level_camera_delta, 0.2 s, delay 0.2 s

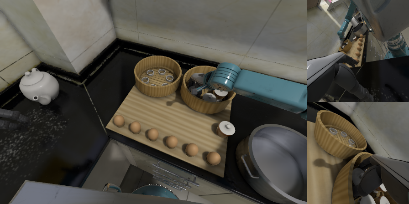R 185 484 401, 0 100 0, -15 0 99, 51, tips 15 13 125, 21 79 125, 4 80 126. L -391 324 138, 0 100 1, -97 0 -26, 96, tips 15 12 123, 21 -106 124, 4 -106 125. Base. Head 6 54. Camera 534, 0 81 58, 100 0 0

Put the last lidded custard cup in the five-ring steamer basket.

R500501500500500500511t500495500i500506500m500506500 L500500500 B500500500
